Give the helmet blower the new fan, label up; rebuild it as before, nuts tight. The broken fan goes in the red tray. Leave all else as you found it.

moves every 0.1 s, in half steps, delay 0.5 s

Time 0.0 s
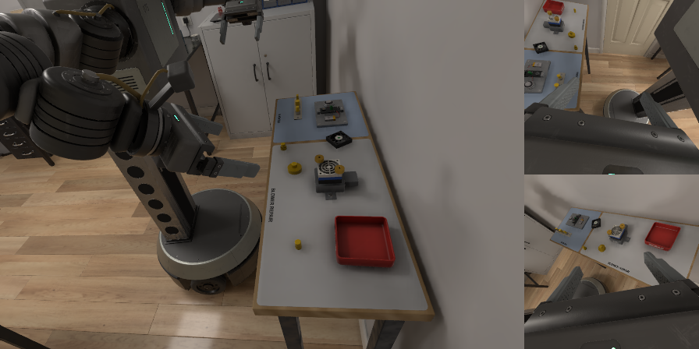C541 R479564340558565548553515416110e375501317 L470562484479561424404502528110e474547592

hold
B502500496
B506500484
B512500467
R500502498 B517499452
R500502496 B522499440
L502500496 B525498432
B527498427
L500500498 B527498427
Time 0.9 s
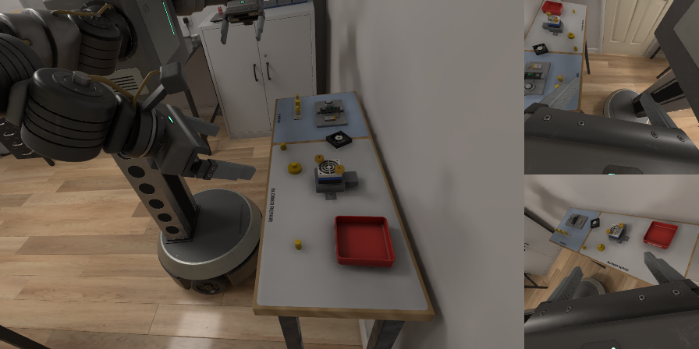C541 R477563338560565547550515415110e374501317 L472562482477561424405502531110e477547591

B525498433
R498500500 B523499438
B519499449
B514499463
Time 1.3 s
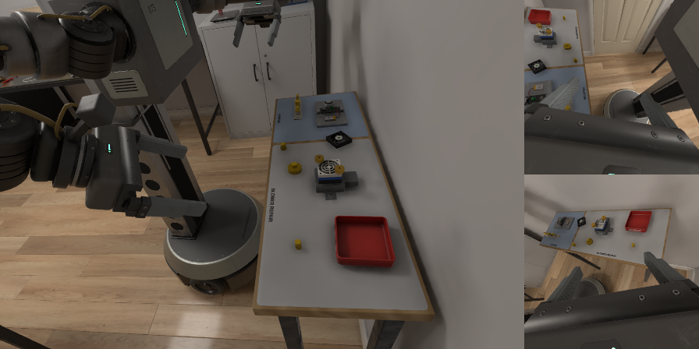C541 R461563323567565535534515407110e358501321 L483562465464561430412502547110e504547574

R500498502 B507499478
R502498504 L498498504
L498498506
hold
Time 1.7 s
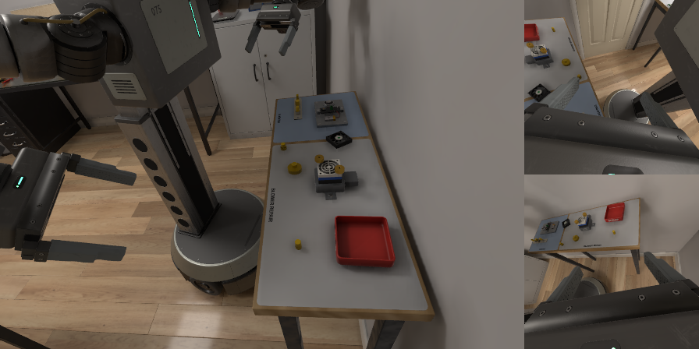C541 R442564310573565522516515402110e339501329 L491562446451561438423502563110e534547546

hold
hold
hold
hold
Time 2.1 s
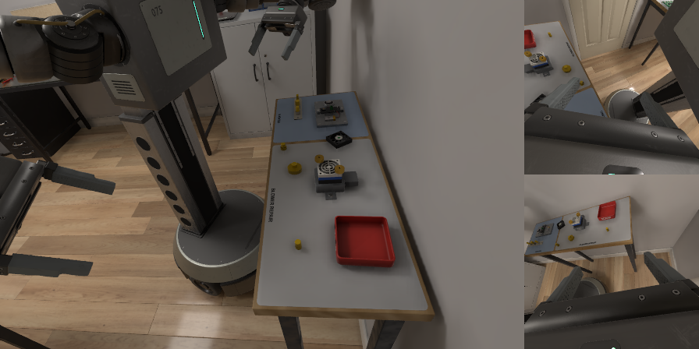C541 R436564307574565518510515402110e333501332 L492562440448561441426502567110e543547535

hold
hold
hold
R525506515521520513495 B500500500
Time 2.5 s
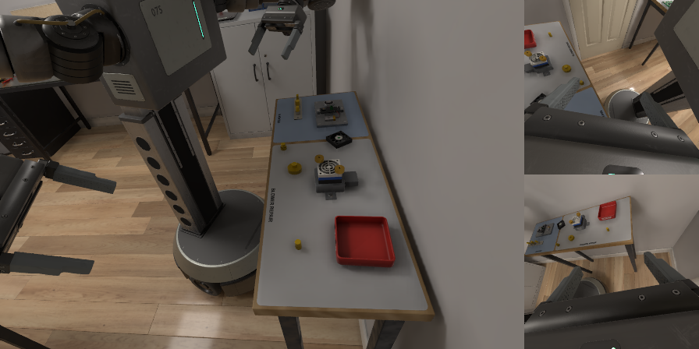C541 R436564307574565518510515402110e333501332 L492562440448561441426502567110e543546536

R549512530539542524488
R570516541552558534500
R574516543554562534493
R570516543549562532500
R562516539543558530500
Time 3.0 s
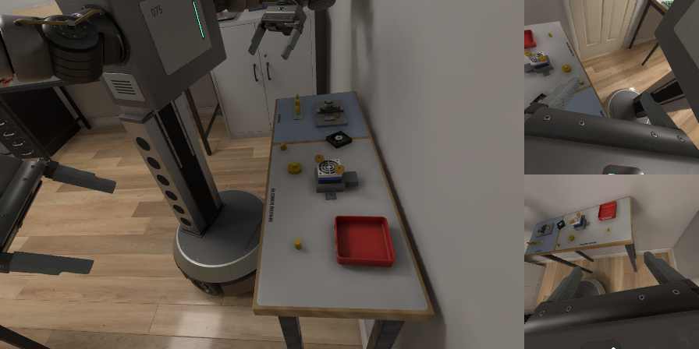C541 R436564307574565518510515402110e333501332 L492562440448561441426502567110e543547536

R551512532535552526493
R539508522525540517500
R529506517519532513500e586628458
R523504515517526511500e583592468
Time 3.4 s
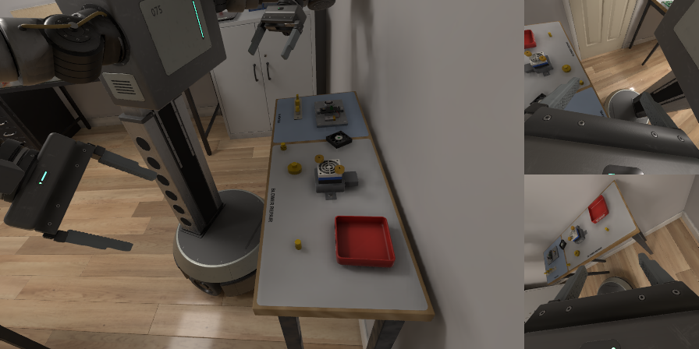C541 R449566314565574516470544415091e343505322 L492562441448561441426502567110e543546536

R525502515515526511500e573542477
R525504515513524511500e553502486 Le500502500
R529504519515528513494e551484486
R533506521517534515500e556476488
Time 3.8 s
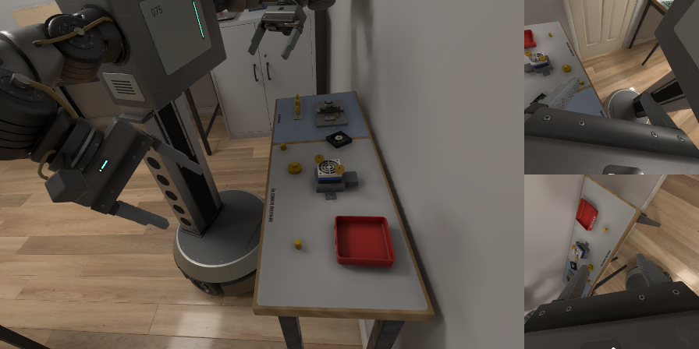C541 R460569321556582514436553445084e360523309 L492562440448561441426502567110e543546536

R535508520519538515500e560470489 Le500502500
R535508522519538515500e562470491 Le500502502
R543508526521548519493e576464493
R558512535525564525500e604454497
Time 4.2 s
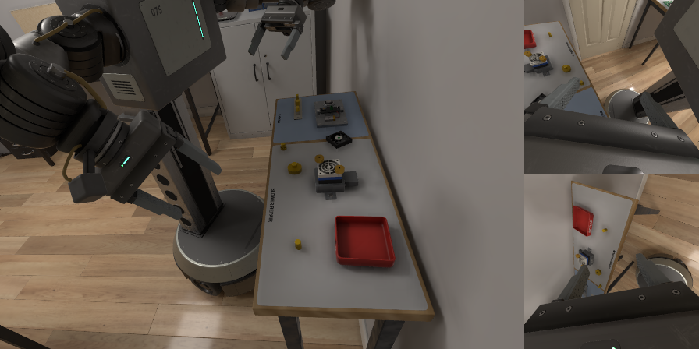C541 R465570324552584512423553464084e374534304 L492562440448561441426502567110e543547536

R570514543529578529493e622446507
R576516547527586529500e631438518
R576516547525588529493e627430530
R572516547521588527500e622426543
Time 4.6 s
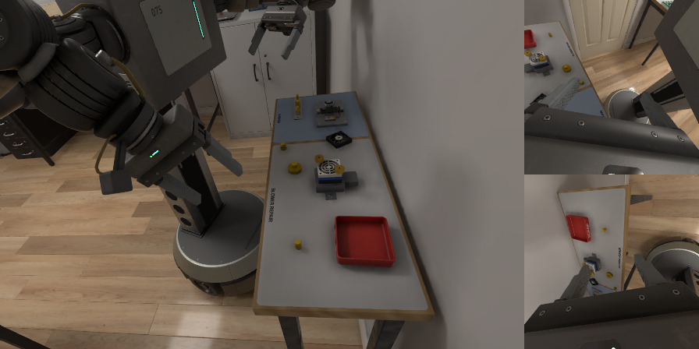C541 R472572328546588511412547492078e386529302 L492562440448561441426502567110e543547536

R572514547517590527494e621422557
R572514545513590525500e617420571
R568514543511586524496e607430575
R558512535507574520500e587452568
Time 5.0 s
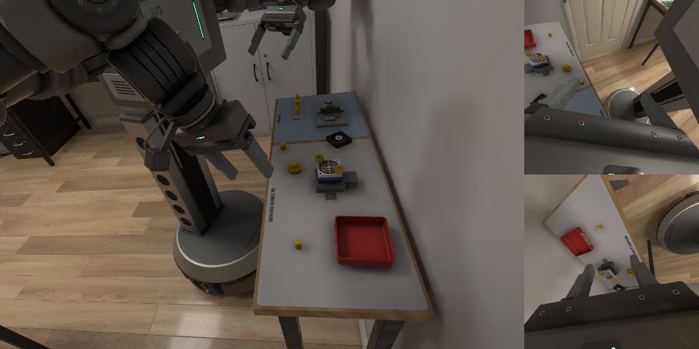C541 R485575336533594508415526546064e410518303 L492562440448561441426502567110e543547535

R545510528505560514496e570480555
R537510522502550510500e556496544
R535512520502546508497e550500540
R535516522500544508500
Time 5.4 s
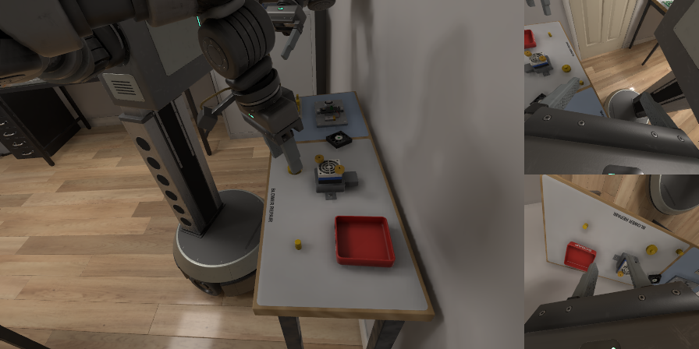C541 R501578346518598504457504590051e435502314 L492562440448561441426502567110e543547535

R537516522500544508497
R537518522500544506500
R535520522500542504497
R533520521498540504500
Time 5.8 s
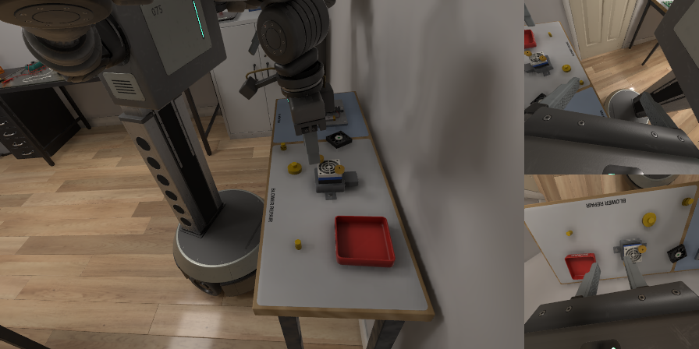C541 R511580352508600502501498600043e451496327 L492562441448561441426502567110e543547536

R525514515500530504500
R514506507500516502500
R502502502
R498500500
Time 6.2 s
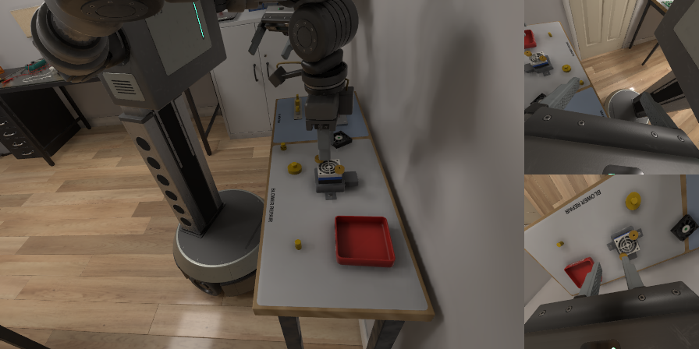C541 R519584357502600501533499594037e462499335 L492562441448561441426502567110e543547535

hold
hold
hold
R502520502500504500500
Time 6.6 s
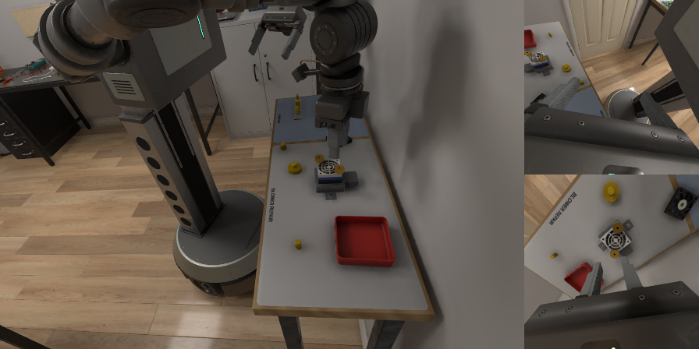C541 R524587360499600500553500585034e468502340 L492562441448561441426502567110e543547536

R504542504500508500500
R506556504500508500500
R506556502500508500500e512530503
R504548502
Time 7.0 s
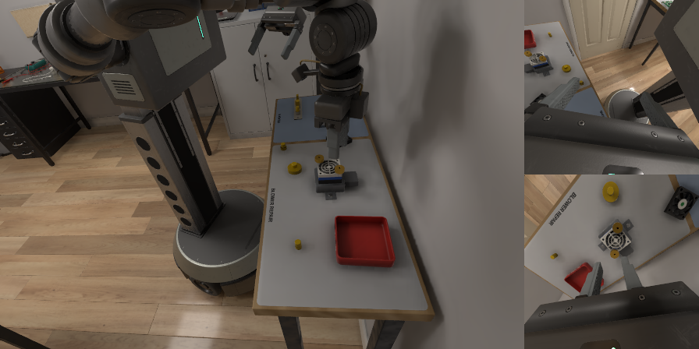C541 R524587360500600500553500585034e468502340 L492562440448561441426502567110e543547536

R500536502
R498520500
hold
hold
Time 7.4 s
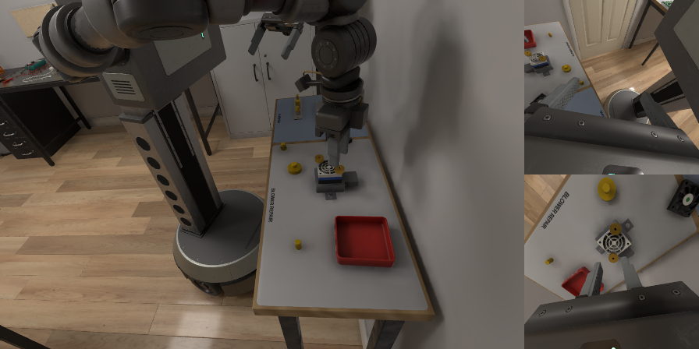C541 R525594360500600500556500583034e470507340 L492562440448561441426502567110e543547536

R500500500500500498466
hold
R500500500500500500500
hold
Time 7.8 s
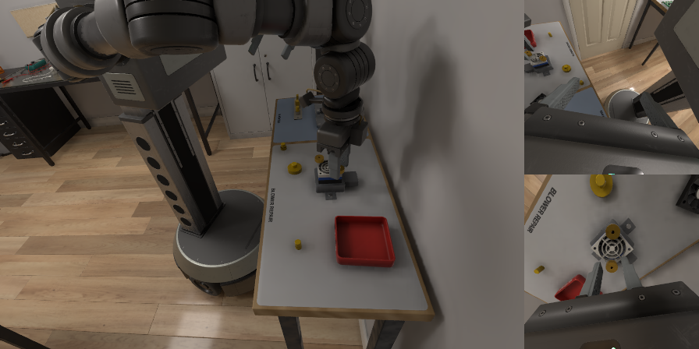C541 R525602361500600500558500582034e471512341 L492562441448561441426502567110e543547536

hold
hold
hold
hold
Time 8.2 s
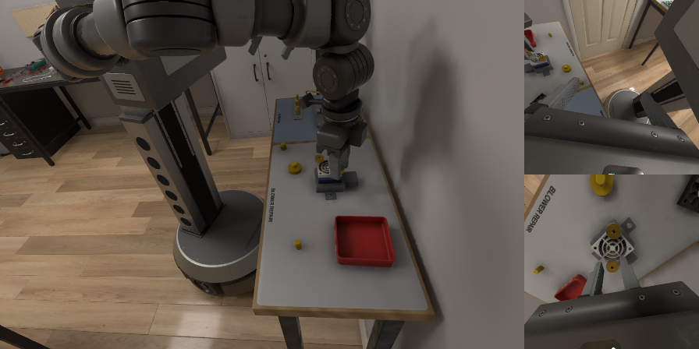C541 R525602361500600500558500582023e471512340 L492562440448561441426502567110e543547536

R500498500500454500500
R500498500500408500500
R500498500498384500500e503472514
R500496500498384500500
R500496500500382500500
R500496500500384500500
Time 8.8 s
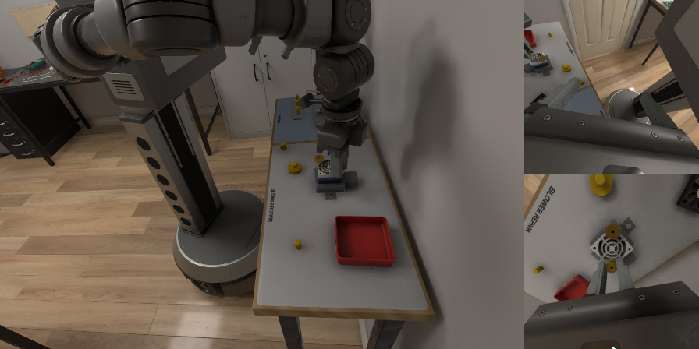C541 R525602361500600500556500583019e471512340 L492562441448561441426502567110e543547536

R500496500500384500500
R498494500500384500500e500492504
R498494500500382500500
R498494500500384498500e498498498
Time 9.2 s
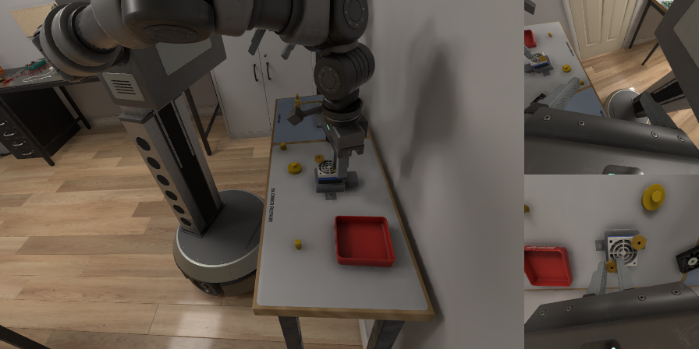C541 R525602361500600500479500598019e471507342 L492562440448561441426502567110e543547536

R498494502500384498500e500498500
R498494502500384500500e498500498
R498494502500382500500e498502496
R498494502500384500500
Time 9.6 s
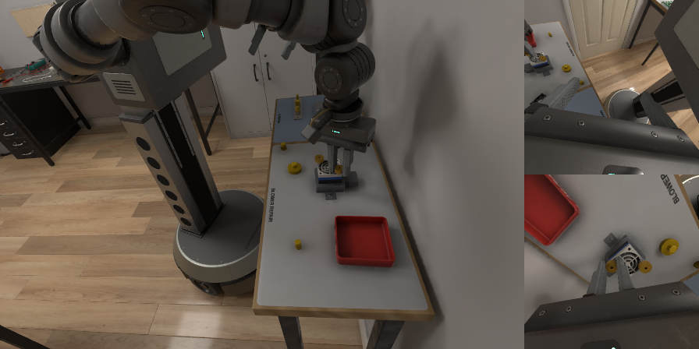C541 R525602361500600500413499549019e472504344 L492562440448561441426502567110e543547536

R498494502500382500500e498498498
R498494500500384500500e498502496
R498494500500382500500
R498494500500382500500e498498498
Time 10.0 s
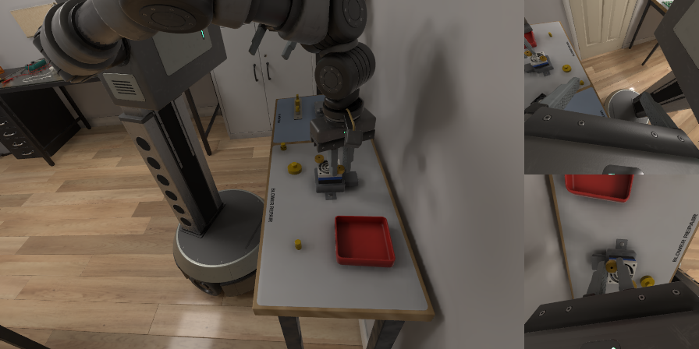C541 R525602361500600500405500469019e472504344 L492562440448561441426502567110e543547536

R498494500500384500500
R498494500500384500500e498502496
R496494500500384500500e498502496
R498494500500382500500
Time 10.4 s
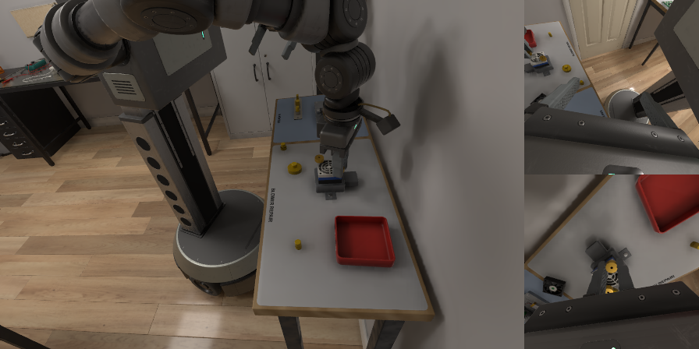C541 R526602361500600500460500408019e472505344 L492562440448561441426502567110e543547536

R498494500500384500500e498498498
R498494500500384500500
R498494500500384500500e498498498
R498494498500384500500
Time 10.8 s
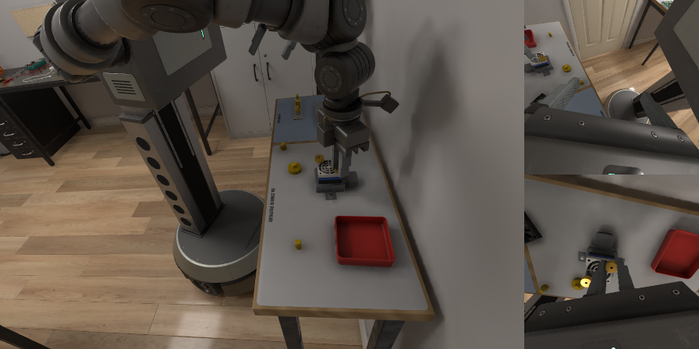C541 R526602361500600500541500409019e472504344 L492562440448561441426502567110e543547536

R498494498500384500500
R498494498500388500500
R498494498500428500500
hold
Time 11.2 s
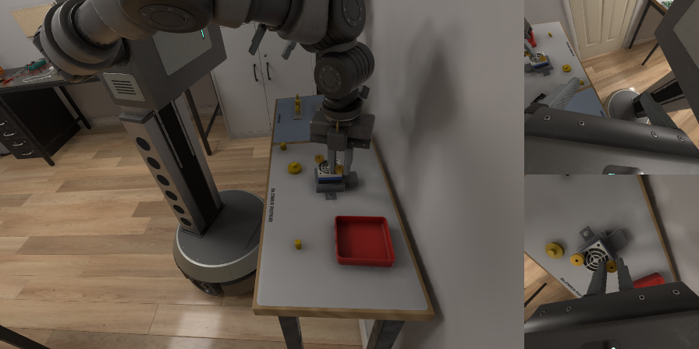C541 R525602361500600500595500470019e472504344 L492562440448561441426502567110e543547536

hold
hold
R498494500500500500510
R498494500500500500507
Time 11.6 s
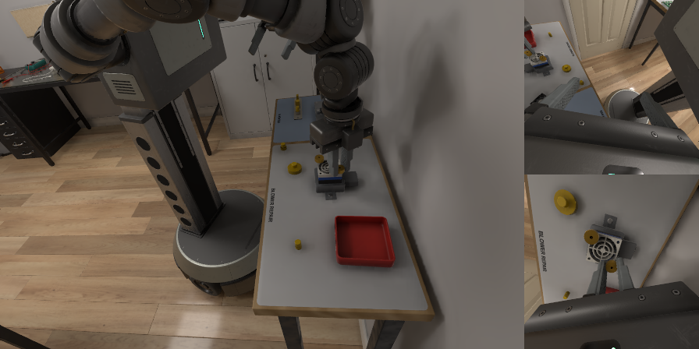C541 R525602361500600500589500546019e472501346 L492562440448561441426502567110e543547536

hold
R498498500
R500502500500526500500
R500502500500570500500
R500502500500604500500
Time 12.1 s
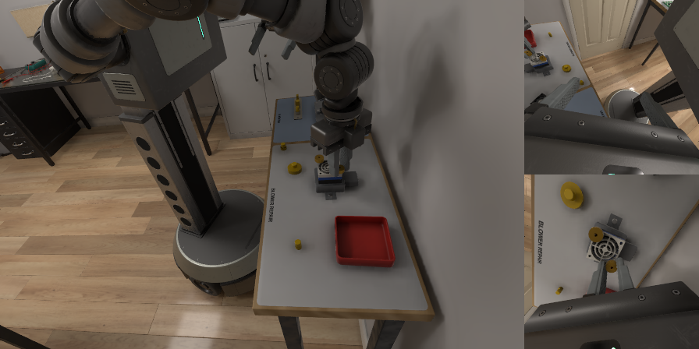C541 R525601361500600500586500551023e472501346 L492562440448561441426502567110e543547536

R500500498500616500500
R500500500500616500500
R500500500500616500500
R498502500500618500500
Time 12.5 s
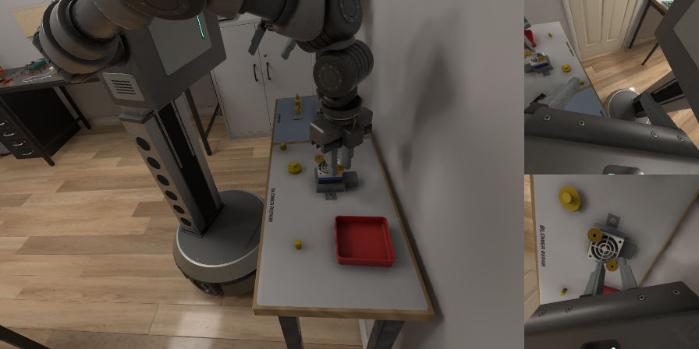C541 R525601361500600500592500540026e471500346 L492562440448561441426502567110e543547535

R500500500500618500500
R500500500500618500500
R500500500500616500500e502512498
R500500500500618500500e500502500
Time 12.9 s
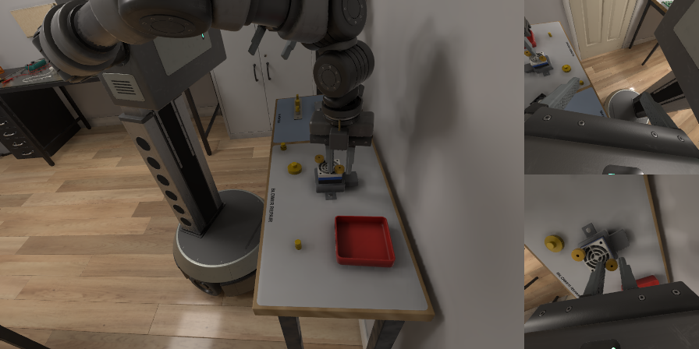C541 R525601361500600500592500460026e471506343 L492562440448561441426502567110e543547536

R500500502500616500500e500494502
R498500502500618500500
R500500500500618500500e500498500
R500500498500616500500
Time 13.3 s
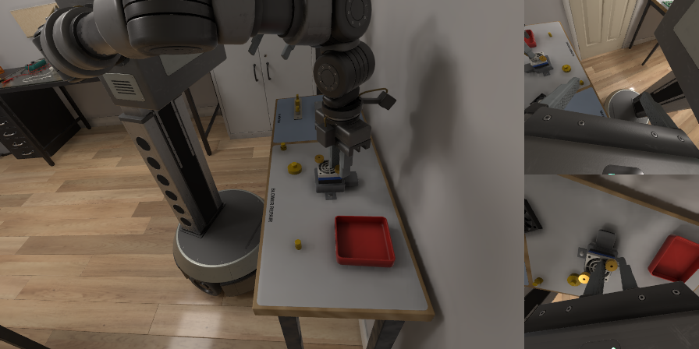C541 R525601361500600500531500405026e471511341 L492562440448561441426502567110e543547536

R500500500500616500500e500496502
R498500502500616500500e500496502
R500500502500616500500e500496502
R500500500500618500500e500500500
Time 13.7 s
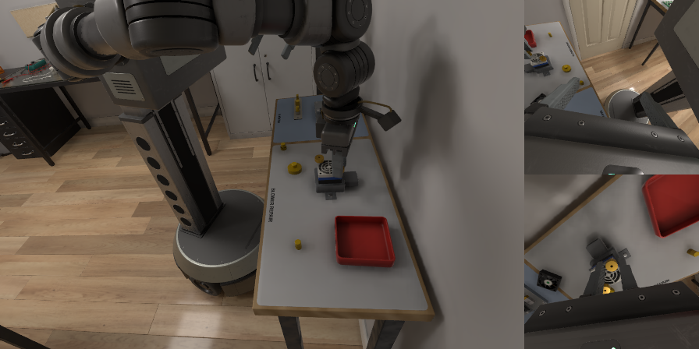C541 R525601361500600500450500413026e471512340 L492562441448561441426502567110e543547536

R500500498500618500500e500500500
R500500500500618500500e500500500
R500500500500618500500e498500498
R498500500500618500500e500500500
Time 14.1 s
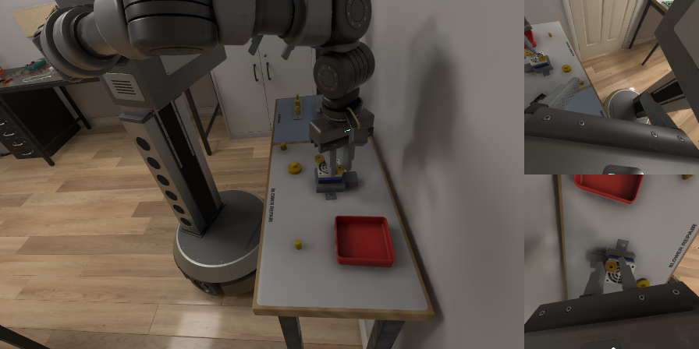C541 R525601361500600500403500478026e471511341 L492562440448561441426502567110e543547536

R498500500500616500500e500500500
R500500500500616500500e500500500
R500500500500618500500e500506498
R500500500500618500500e500506498
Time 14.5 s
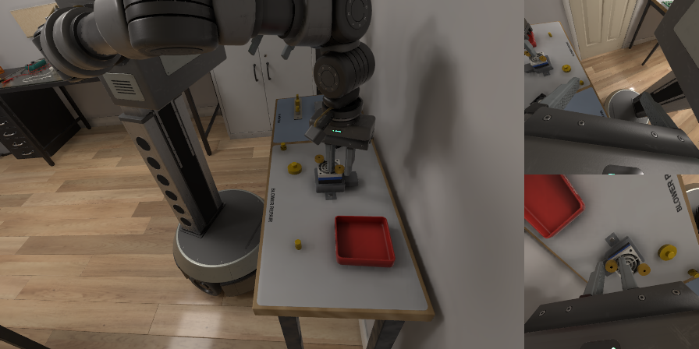C541 R525601361500600500419500558026e471512341 L492562440448561441426502567110e543547536

R500500500502616500500e498504496
R500500500502592500500
R500500500500546500500
hold
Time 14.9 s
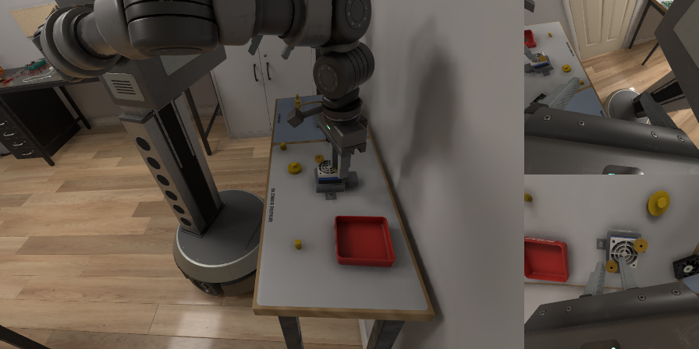C541 R525601361500600500488500599026e471512341 L492562440448561441426502567110e543547536

hold
R500500500500500500474
hold
hold
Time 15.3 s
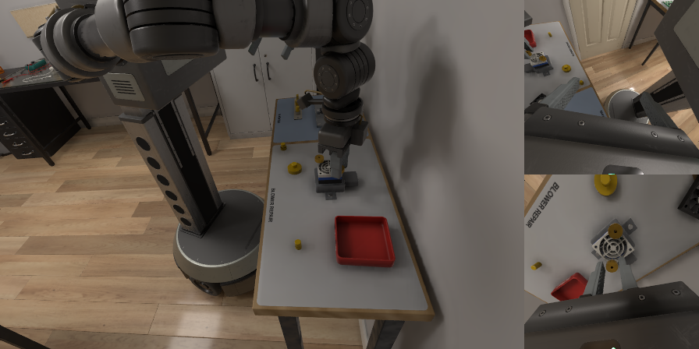C541 R525601361500600500557500582026e471513340 L492562440448561441426502567110e543547536

R498498500
hold
hold
hold
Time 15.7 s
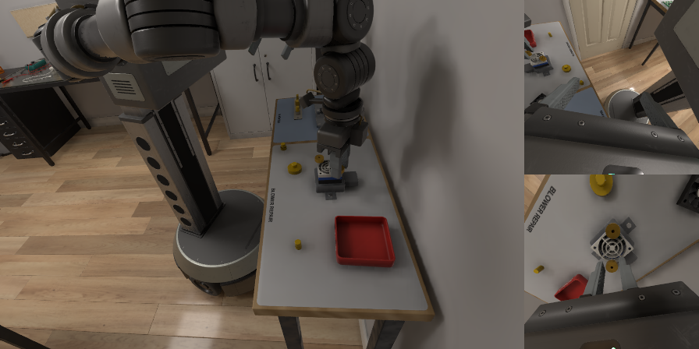C541 R525602361500600500558500581024e471513340 L492562440448561441426502567110e543547536

hold
R498498500500454500500
R498498500500408500500e500476508
R498496500500384500500
R498496500500384500500
R498496500500384500500e501472512
R498496500500382500500
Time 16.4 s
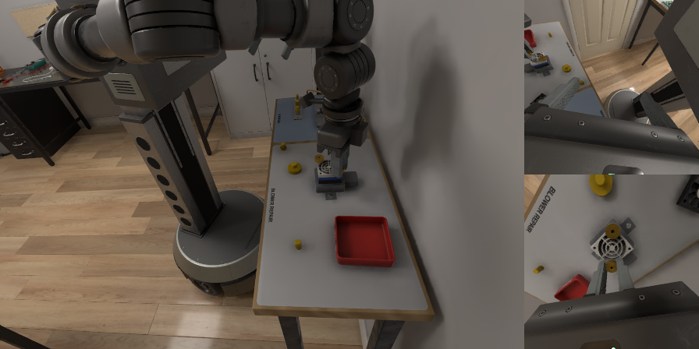C541 R525602361500600500558500581019e471513340 L492562440448561441426502567110e543547536

R498494500500384500500
R498494500500384500500e498484506
R498494500500384500500e500496502
R498494500500384500500
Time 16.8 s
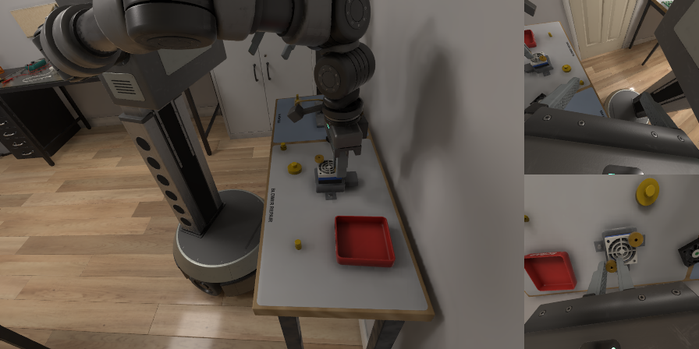C541 R525602361500600500489500599019e471509342 L492562440448561441426502567110e543547536

R498494500500382500500e498494500
R498494500500382500500e498496500
R498494500500384500500e498500498
R498494500500382500500e498498498
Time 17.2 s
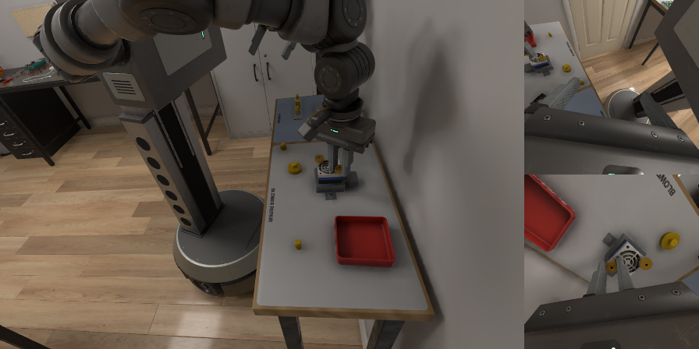C541 R525602361500600500419500558019e471505344 L492562440448561441426502567110e543547536

R498494500500382500500e500496500
R498494500500384500500e498498498
R498494500500384500500
R498494500500382500500e498496500
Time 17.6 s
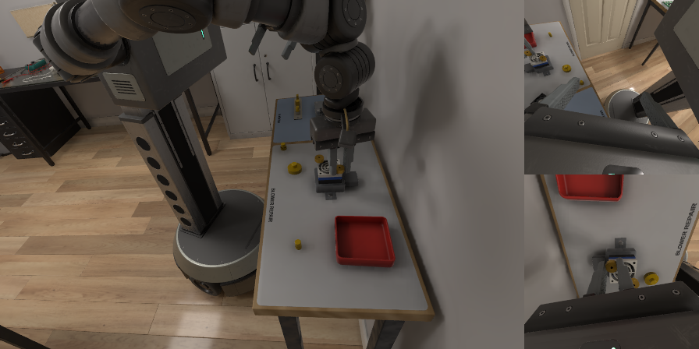C541 R525601361500600500402500479019e471504344 L492562440448561441426502567110e543547536

R498494500500382500500e498500496
R498494500500384500500e498498498
R498494500500384500500e498498498
R498494500500382500500e498496500
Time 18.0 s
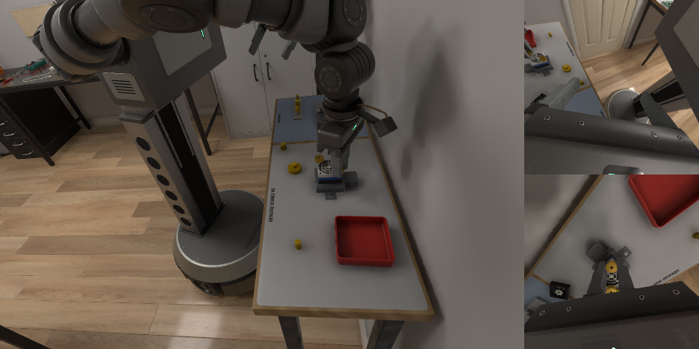C541 R526601361500600500450500413019e472504344 L492562440448561441426502567110e543547536

R498494500500382500500e498498498
R498494500500382500500e498498498
R498494500500382500500
R498494500500382500500
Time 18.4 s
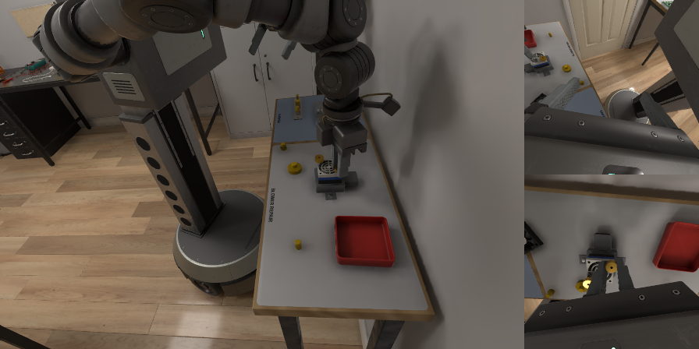C541 R526601361500600500531500405019e472504344 L492562440448561441426502567110e543547536

R498494500500384500500
R498494500500392500500
R498494500500430500500
R498494500500472500500
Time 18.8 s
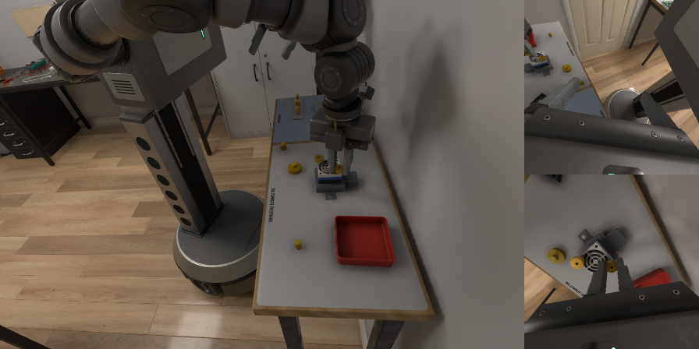C541 R525601361500600500591500459019e472504344 L492562440448561441426502567110e543547536

hold
hold
R498494500500500500510
R498494500500500500507
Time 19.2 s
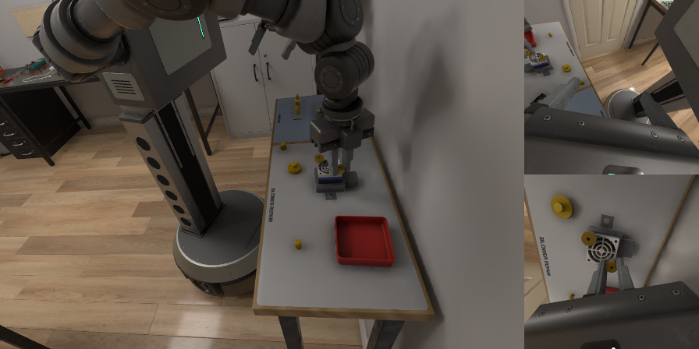C541 R525601361500600500592500539019e472500347 L492562440448561441426502567110e543547536

hold
hold
R500500500500508500500
R500502500500546500500
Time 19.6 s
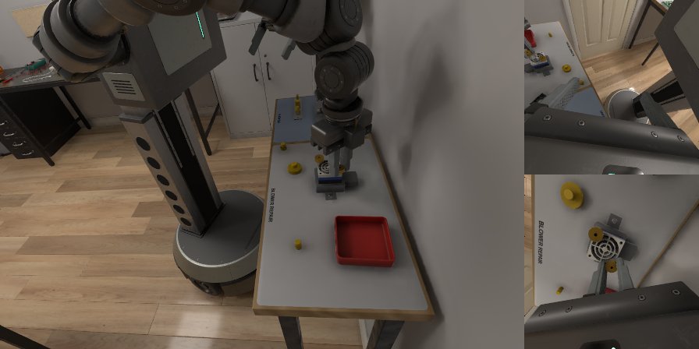C541 R525601361500600500586500550019e472499347 L492562440448561441426502567110e543547536

R500502500500590500500
R500502500500612500500
R500500498500616500500
R498500500500618500500
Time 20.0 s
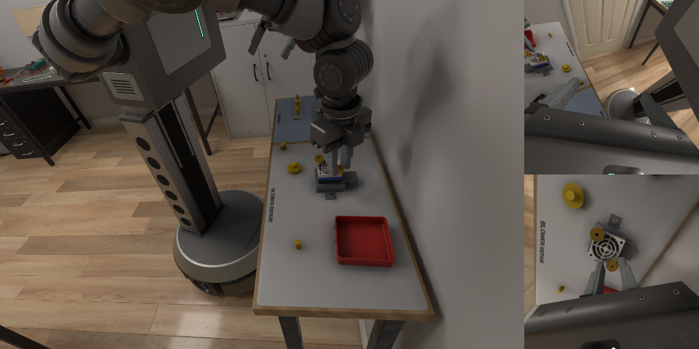C541 R525600361500600500587500550026e472499347 L492562440448561441426502567110e543547536

R500500500500618500500
R500500500500616500500
R500500500500618500500
R498500500500616500500
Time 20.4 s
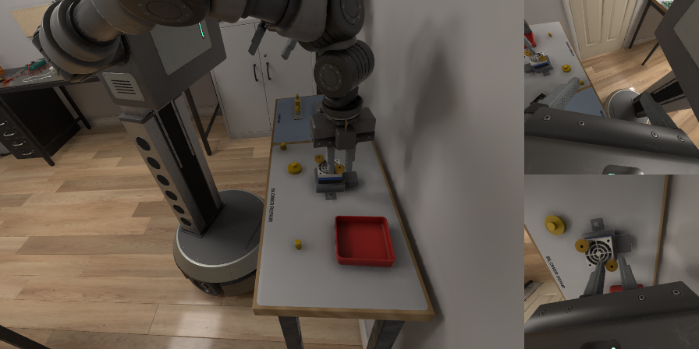C541 R525601361500600500600500490026e472502345 L492562440448561441426502567110e543547536

R500500500500616500500e500512496
R500500500500618500500
R500500502500616500500e500496502
R498500500500618500500
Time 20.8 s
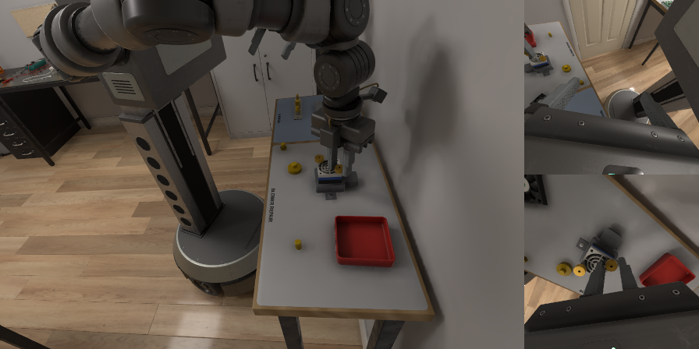C541 R525601361500600500559500419026e471508342 L492562440448561441426502567110e543547536

R500500500500618500500e502496504
R500500500500616500500e500500500
R500500502500616500500e500496502
R498500500500616500500e500500500
